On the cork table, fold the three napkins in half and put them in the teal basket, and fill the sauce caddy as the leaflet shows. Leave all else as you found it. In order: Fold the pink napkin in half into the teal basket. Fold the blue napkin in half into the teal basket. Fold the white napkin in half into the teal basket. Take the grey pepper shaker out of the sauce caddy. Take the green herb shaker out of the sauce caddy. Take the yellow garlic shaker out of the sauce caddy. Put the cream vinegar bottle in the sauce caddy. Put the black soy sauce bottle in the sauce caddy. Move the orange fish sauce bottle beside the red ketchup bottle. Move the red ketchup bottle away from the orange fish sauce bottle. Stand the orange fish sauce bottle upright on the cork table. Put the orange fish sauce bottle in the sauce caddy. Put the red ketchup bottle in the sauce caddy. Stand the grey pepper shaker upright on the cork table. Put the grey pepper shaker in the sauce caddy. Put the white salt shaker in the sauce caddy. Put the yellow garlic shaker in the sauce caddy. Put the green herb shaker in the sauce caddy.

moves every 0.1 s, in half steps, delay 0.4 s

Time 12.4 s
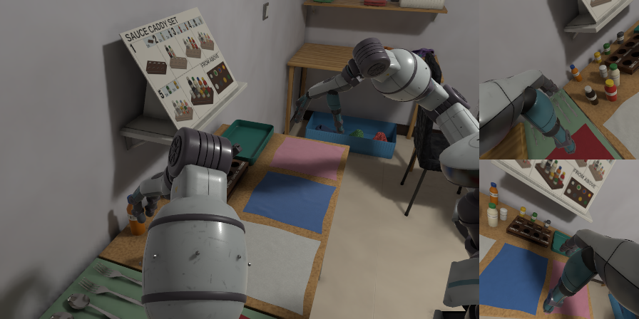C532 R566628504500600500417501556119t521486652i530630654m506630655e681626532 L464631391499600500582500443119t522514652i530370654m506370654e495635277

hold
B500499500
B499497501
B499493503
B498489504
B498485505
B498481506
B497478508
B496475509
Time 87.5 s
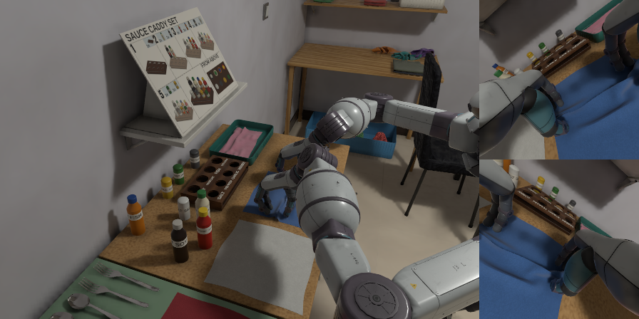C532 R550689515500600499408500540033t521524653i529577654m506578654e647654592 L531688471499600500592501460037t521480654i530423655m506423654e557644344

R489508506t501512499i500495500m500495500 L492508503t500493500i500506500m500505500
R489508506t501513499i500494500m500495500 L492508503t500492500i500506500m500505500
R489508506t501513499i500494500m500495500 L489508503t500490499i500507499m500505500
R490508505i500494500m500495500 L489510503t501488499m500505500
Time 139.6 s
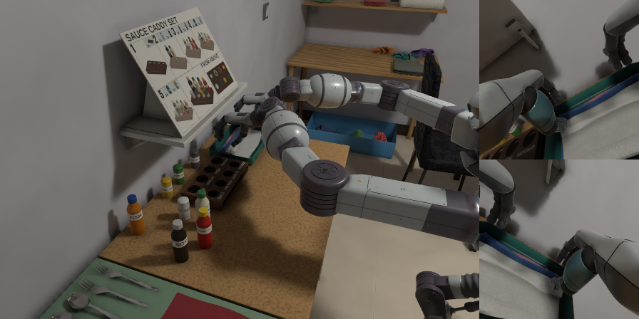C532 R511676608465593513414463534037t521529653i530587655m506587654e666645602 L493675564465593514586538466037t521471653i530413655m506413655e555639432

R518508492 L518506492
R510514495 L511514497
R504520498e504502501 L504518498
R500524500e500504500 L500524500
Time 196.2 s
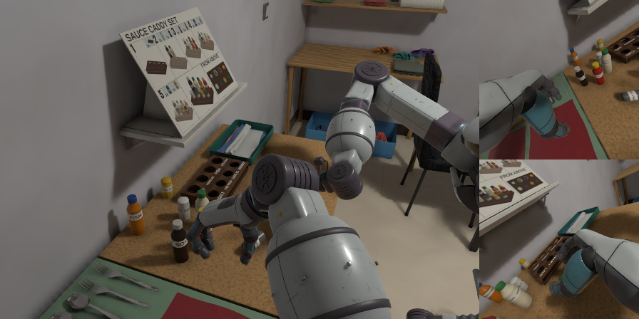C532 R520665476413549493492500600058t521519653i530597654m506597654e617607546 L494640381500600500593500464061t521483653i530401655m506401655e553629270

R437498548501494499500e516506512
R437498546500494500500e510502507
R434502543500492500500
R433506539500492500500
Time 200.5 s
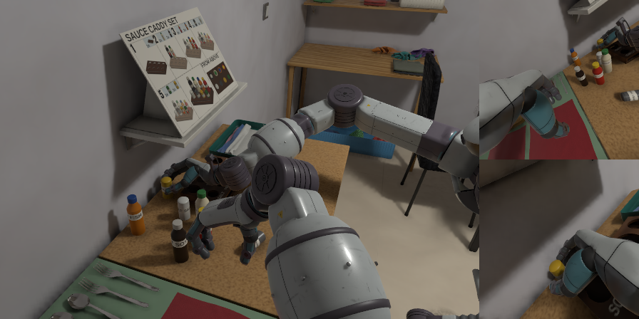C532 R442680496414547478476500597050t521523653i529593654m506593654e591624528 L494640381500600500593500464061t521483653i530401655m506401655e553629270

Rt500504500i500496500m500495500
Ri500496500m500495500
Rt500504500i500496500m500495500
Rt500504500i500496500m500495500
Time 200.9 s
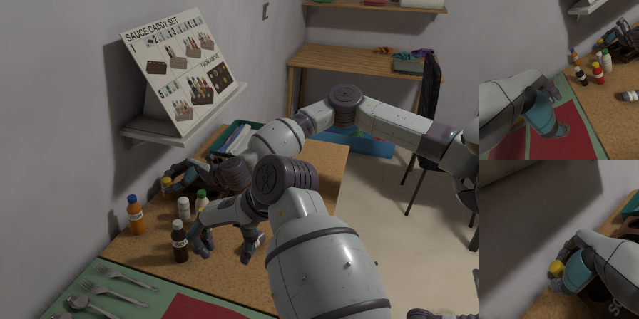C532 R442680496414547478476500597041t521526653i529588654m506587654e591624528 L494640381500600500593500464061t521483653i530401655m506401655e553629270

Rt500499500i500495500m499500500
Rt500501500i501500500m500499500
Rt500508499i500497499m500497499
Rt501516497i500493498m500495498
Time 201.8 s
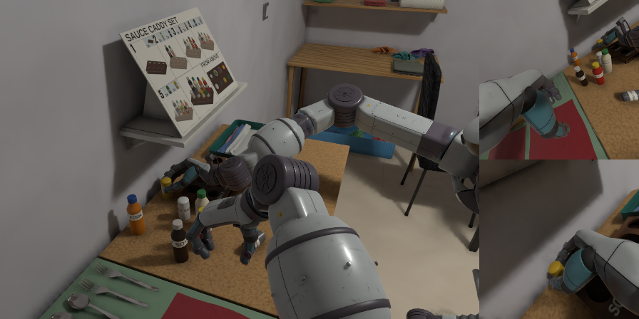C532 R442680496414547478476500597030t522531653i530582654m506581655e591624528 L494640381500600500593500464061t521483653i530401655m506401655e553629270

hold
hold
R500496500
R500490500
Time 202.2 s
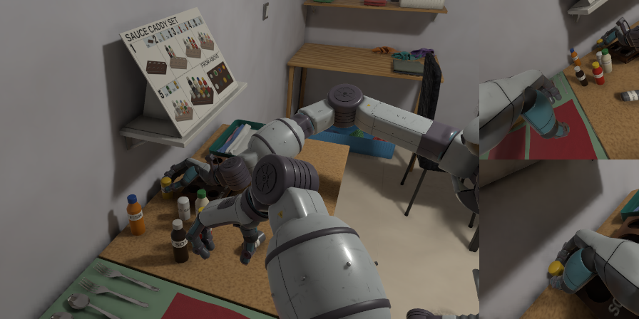C532 R442680496414547479476500597030t522531653i530581654m506581655e591624528 L494640381500600500593500464061t521483653i530401655m506401655e553629270

R500480500500502503500
R503472500499502504500
R506466500500500506500
R504462501500500506500
R506462500499498507500
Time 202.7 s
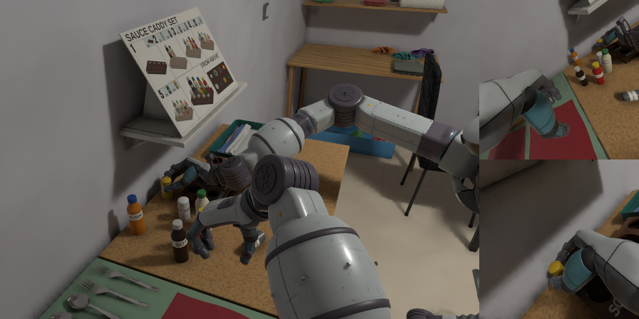C532 R442679496414547479476500597030t522531653i530581654m506581655e592623529 L494640381500600500593500464061t521483653i530401655m506401655e553629270

R506462500498498509500e510488509
R507466501498498509500e512490511
R507470501497498506500e509490508
R504478501499498504500e507494507
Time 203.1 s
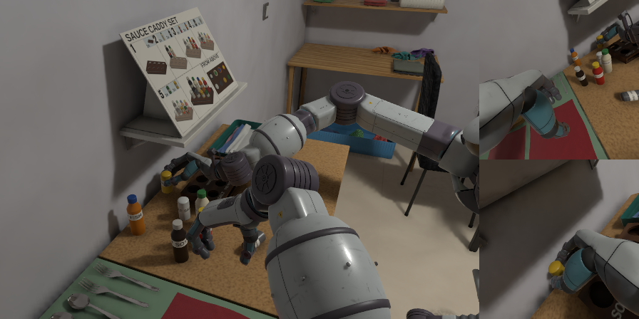C532 R443672496412543479477499597030t522531653i530581655m506581655e593621530 L494640381500600500593500464061t521483653i530401655m506401655e553629270

R503486500499498504500e504496504
Re503500503
R500498500
hold
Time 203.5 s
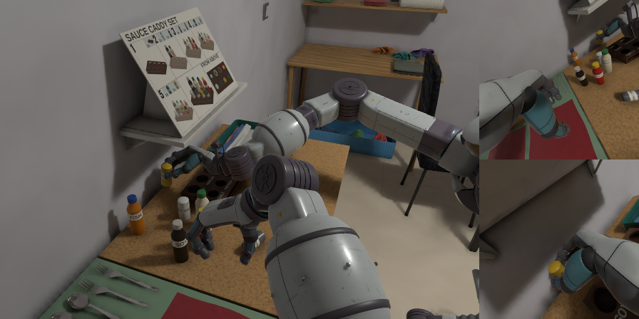C532 R444664496410538477475500597030t522531653i530581655m506581655e596619532 L494640381500600500593500464061t521483653i530401655m506401655e553629270

hold
R509498502500502500500
R519498506
R536496511500502497500
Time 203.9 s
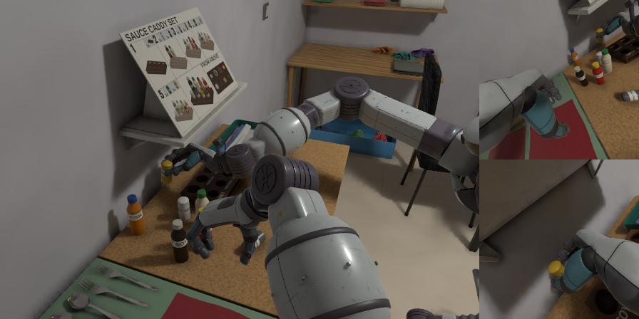C532 R444664496410537476475500597030t522531653i530581655m506581655e596619532 L494640381500600500593500464061t521483653i530401655m506401655e553629270

R552496514501504496500
R567494518501506496500
R576496520500506494500e548480536 Le500498500
R578494522501506493500e551476539
R578494522501506493500e553480534
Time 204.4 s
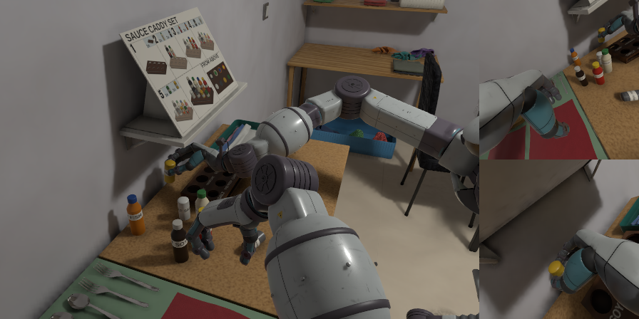C532 R451663498410538479477500597030t522531653i530581655m506581655e600618536 L494640381500600500593500464061t521483653i530401655m506401655e553629269

R579496520503506494500e551486533
R579498517501506496500e553484531
R579498515500506494500
R580498510500508494500
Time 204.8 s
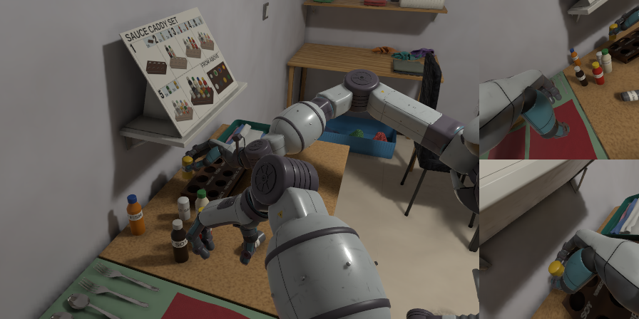C532 R467662503411542483481500598030t522531653i530581655m506581655e611614544 L494640381500600500593500464061t521483653i530401655m506401655e553629269

R581500503501508496500
R581500497500510497500e539490519
R580502495500510497500t502519496m500491497
R580502489501510499500
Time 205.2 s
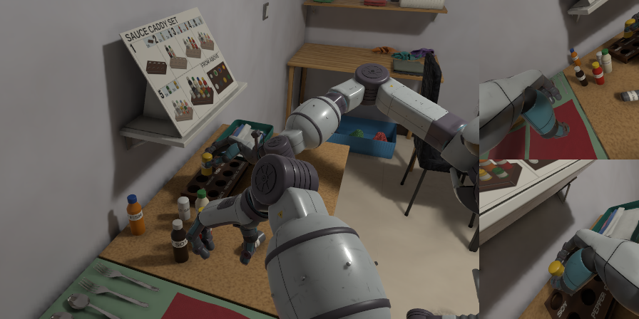C532 R481662506411545487485500599029t522531653i530581655m506581655e621612550 L494640381500600500593500464061t521483653i530401655m506401655e553629269

R580502489500510500500
R582502488499512499500e522498509
R582504490500512497500e523496510
R582504488501510499500e522496509
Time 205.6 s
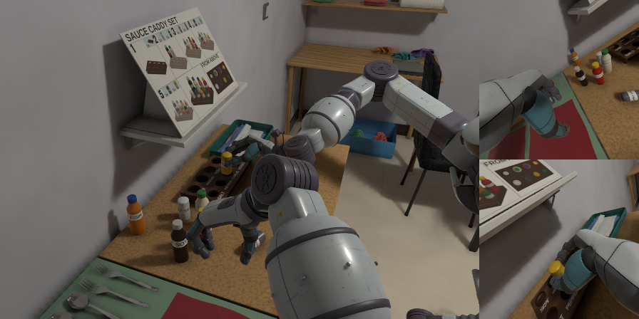C532 R498662505412546493492500600029t522531653i530581654m506581655e629611554 L494640381500600500593500464061t521483653i530401655m506401655e553629269

R579508488500510500500e519500509
R575512489499512499500e512502505
R558530490e501512501
R539548490e493522499
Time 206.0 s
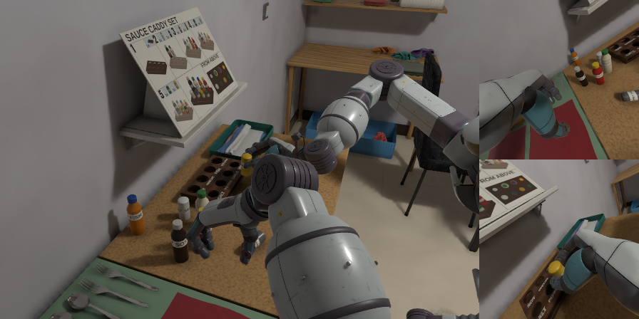C532 R517663503411546500500500600029t522531654i530581654m506580655e634611556 L494640381500600500593500464061t521483653i530401655m506401655e553629269

R521558492501502499500
R514560494
R508544494
R507530495
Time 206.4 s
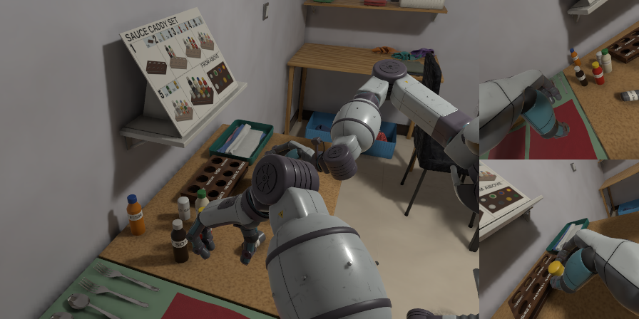C532 R529668501412547505505500600029t522531654i530581654m506580655e635613557 L494640381500600500593500464061t521483653i530401655m506401655e553629269

R503514497
hold
hold
hold
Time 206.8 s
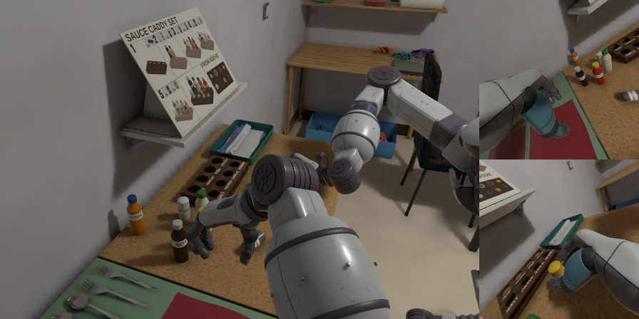C532 R531677500412547506506500600029t522531654i530581654m506580655e632618557 L494640381500600500593500464061t521483653i530401655m506401655e553630270

R501500501
R501502501
R500506500
R500508500
R500508500
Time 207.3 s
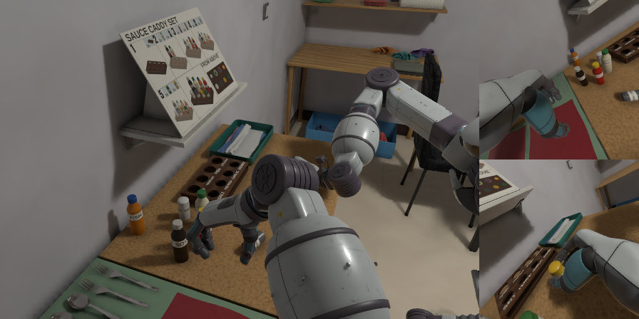C532 R532679500412547506506500600029t522531654i530581654m506580655e632619557 L494640381500600500593500464061t521483653i530401655m506401655e553630270

R500506500
R500506500
R500508500
R500508500
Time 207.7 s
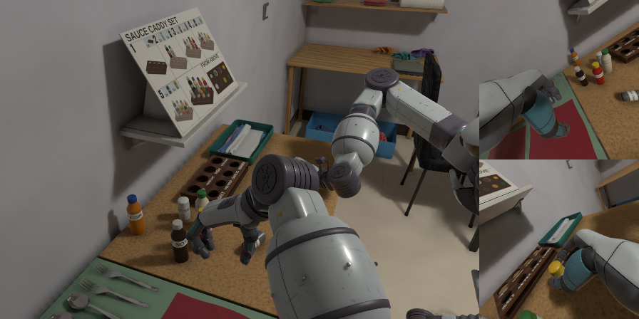C532 R532680500412547506506500600029t522531654i530581654m506580655e632619557 L494640381500600500593500464061t521483653i530401655m506401655e553630270

R500500500
hold
hold
hold
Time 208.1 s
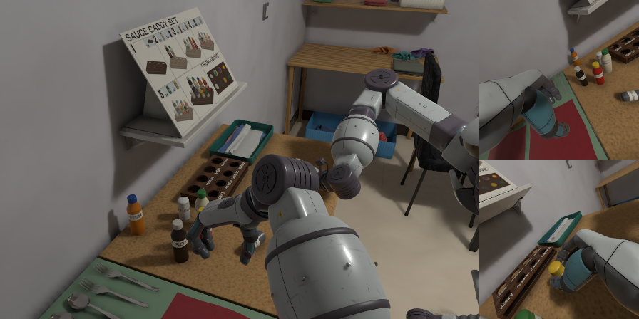C532 R532681500412547506506500600029t523531654i530581654m506580655e631620557 L494640381500600500593500464061t521483653i530401655m506401655e553630270

hold
hold
Rt500519495i499489497m500493497
Rt500509498i499495499m500497499
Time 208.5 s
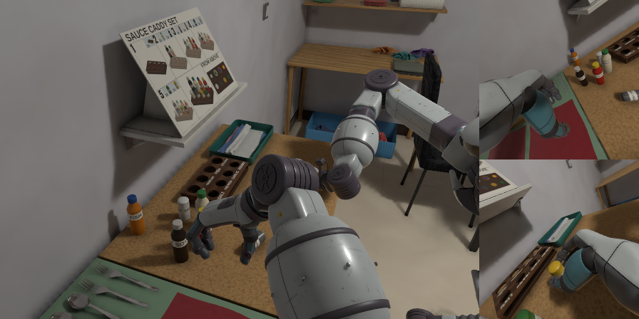C532 R532681500412547506506500600030t522531654i530581655m506581655e632620557 L494640381500600500593500464061t521483653i530401655m506401655e553630270

Rt500499500i501500500m501500500
Ri501500500m500501500
Ri500501500
Rt500500499i500501500m500501500
Rt500499500i500502500m500502500
Rt500495500i500506500m500506500
Rt499492500i500508500m500510500
Rt499492500i499510500m500512500
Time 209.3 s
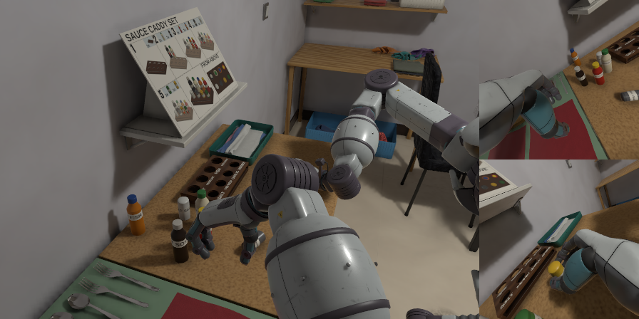C532 R532681500412547506506500600034t523528654i530583655m506582655e632620557 L494640381500600500593500464061t521483653i530401655m506401655e553630270

Rt499491500i499511500m500511500
Rt500495500
hold
hold
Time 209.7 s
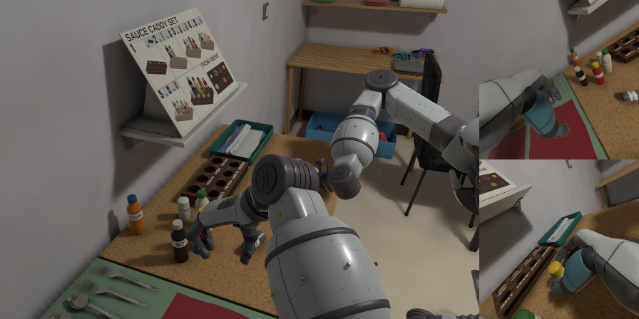C532 R532681500412547506506500600049t522522653i530591655m506592655e632620557 L494640381500600500593500464061t521483653i530401655m506401655e553630270

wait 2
R500492500m500500499
R500482500
R503464500499498499500
R503450500500496497500
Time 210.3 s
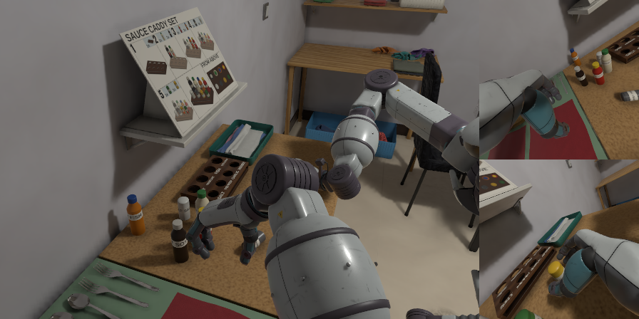C532 R532681500412547506506500600061t522517653i530599655m506598655e632620557 L494640381500600500593500464061t521483653i530401655m506401655e553630270

R503436500500496497500
R498434496500494497500e527462503
R487442485500488494500e520462499
R473458473500482494500e508466494
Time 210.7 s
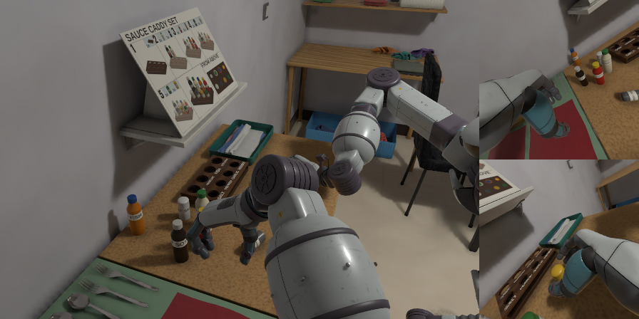C532 R532674500412548504505500600061t522517653i530599655m506598654e635617558 L494640381500600500593500464061t521483653i530401655m506401655e553630270

R461476459501478493500e491476489
R452486451501476493500
R448488450501474493500
R448490450501472493500
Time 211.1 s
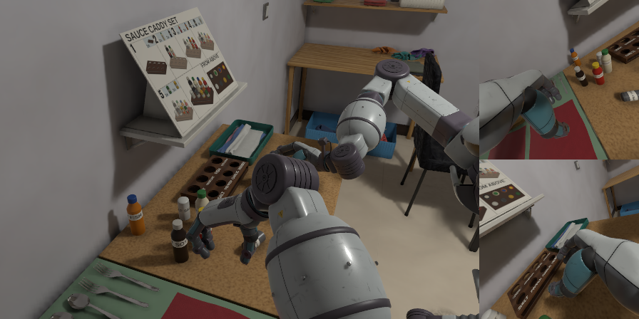C532 R529663496414551496495500600062t522517653i530599655m506598654e638610558 L494640381500600500593500464061t521483653i530401655m506401655e553629270

R447494452501472496500e478490488
R444500455501474496500e474492487
R440506456500480497500e464496483
R440514459500486497500e452500475
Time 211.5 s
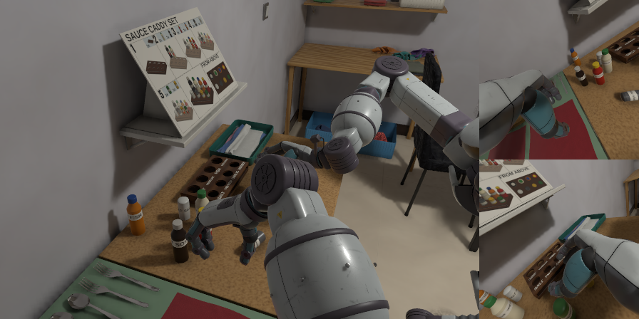C532 R518660485419556481477500597062t522517653i530599655m506598654e634607555 L494640381500600500593500464061t521483653i530401655m506401655e553630270

R439520461500488500500e449506476
R439522463500490500500e448510474
R437524465499490501500e449516476
R439526466499490501500e451518474
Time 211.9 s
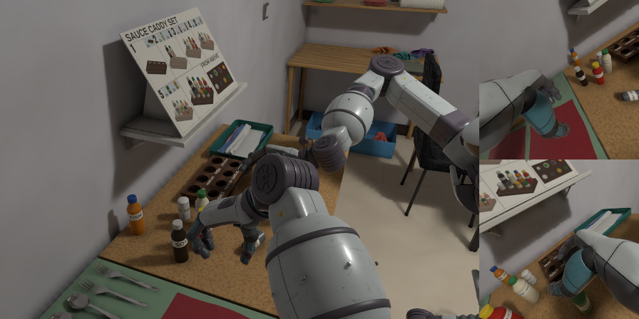C532 R508662476423557472466500594062t522517653i530599655m506598654e626606551 L494640381500600500593500464061t521483653i530401655m506401655e553630270

R442524469500492500500e455514475
R451520474500494500500e461510475
R465512479499494501500
R480510487
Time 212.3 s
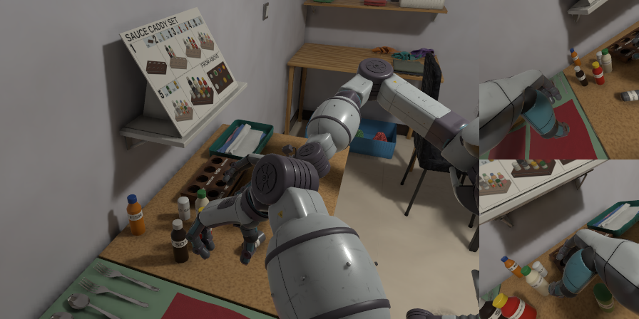C532 R494667468426557466458500591062t522517653i530599655m506598654e616608546 L494640381500600500593500464061t521483653i530401655m506401655e553629270

R490502496
hold
hold
hold
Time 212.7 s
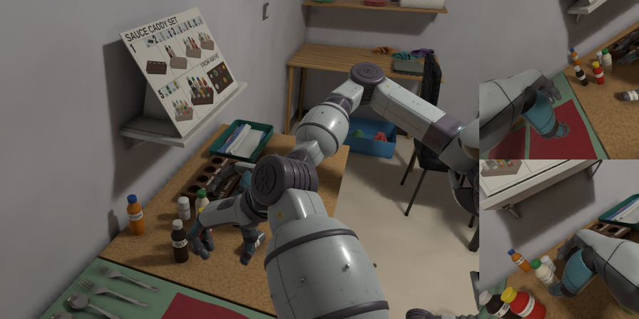C532 R487669464427557463455501589062t522517653i530599655m506598654e610610542 L494640381500600500593500464061t521483653i530401655m506401655e553630270

R497502497
R494504497
R487508494
R481510491
R477512487
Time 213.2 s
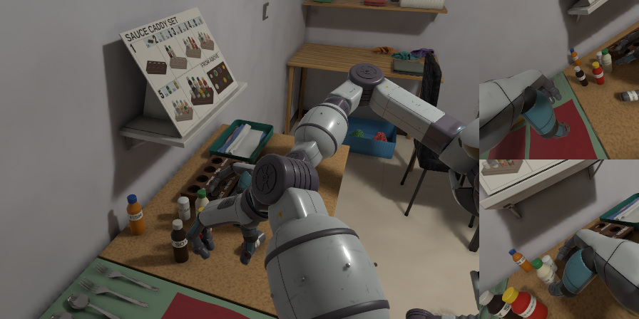C532 R486670464427557463455501589062t522517653i530599655m506598654e609610542 L494640381500600500593500464061t521483653i530401655m506401655e553630270

R474512487503500500500
R472514486
R472514486
R474514487
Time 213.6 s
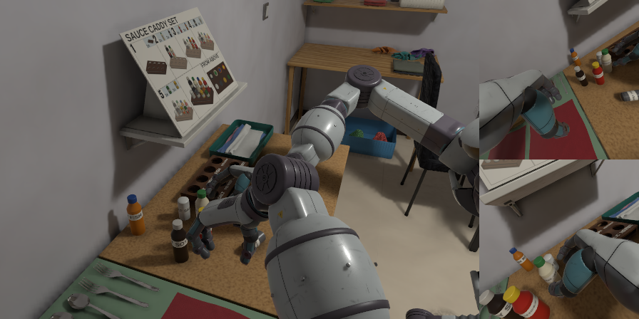C532 R483671462427557463455501589062t522517653i530599655m506598654e606612539 L494640381500600500593500464061t521483653i530401655m506401655e553630270

R478510488
R485508492e484500488
R491504495
hold
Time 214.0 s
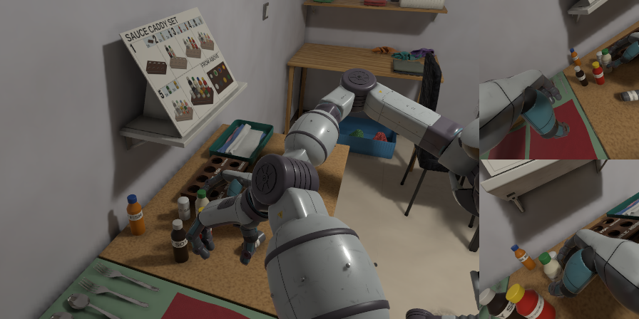C532 R478674460427558464455500589062t522517653i530599655m506598654e601614536 L494640381500600500593500464061t521483653i530401655m506401655e553630270

hold
R500502500
hold
Rt500502500i500498500m500499500
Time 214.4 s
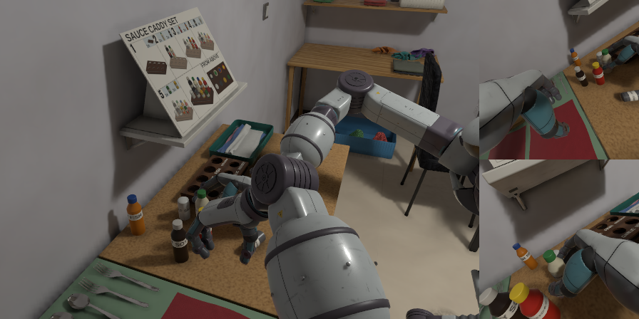C532 R475675458427558464455500589062t522517653i530599655m506598654e599614534 L494640381500600500593500464061t521483653i530401655m506401655e553630270

Rt500505500i500495500m500495500
hold
Rt499505500i500495500m500495500
Rt499504500i500494500m500496500
Rt500504500i500494500m500496501
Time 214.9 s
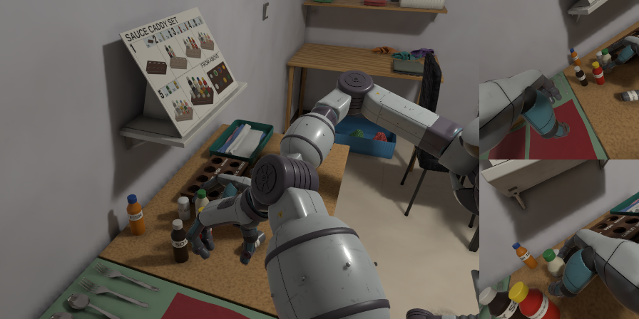C532 R475675458427558464455500589058t522518654i530597655m506597654e599614534 L494640381500600500593500464061t521483653i530401655m506401655e553630270

Rt500504500i500494500m500496501
Rt500505500i500494500m500495500
Rt500505500i500498500m500494500
Rt500505500m500494500
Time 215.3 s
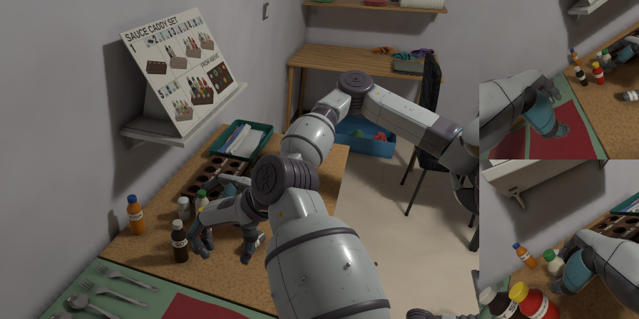C532 R475675458427558464455500589048t521523654i529591655m506592654e599614534 L494640381500600500593500464061t521483653i530401655m506401655e553630270

Rt500501500i500498500m500499500
Rt500508498i500492498m500498498
Rt501516496i500487497m500495497
Rt502522494i500485496m500493497
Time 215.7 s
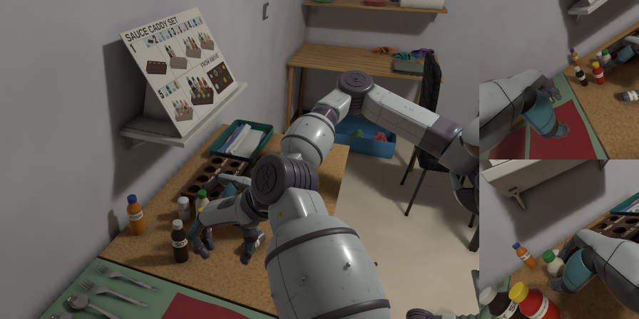C532 R475675458427558464455500589039t521527654i529586655m506586655e599614534 L494640381500600500593500464061t521483653i530401655m506401655e553630270

hold
Ri500485496m500493498
R500498500
hold
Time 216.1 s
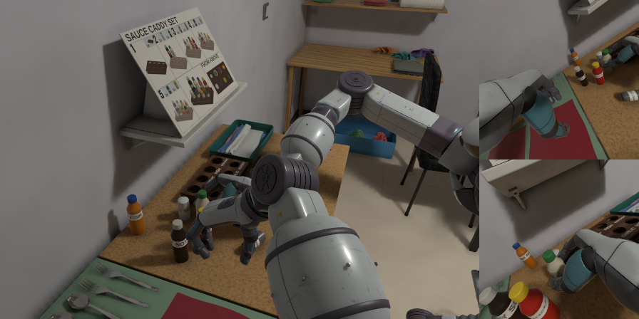C532 R475675458427558464455500589036t521529653i530584654m506586654e599614534 L494640381500600500593500464061t521483653i530401655m506401655e553630270

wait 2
R500492500
R501484501
R503470503
R504460504
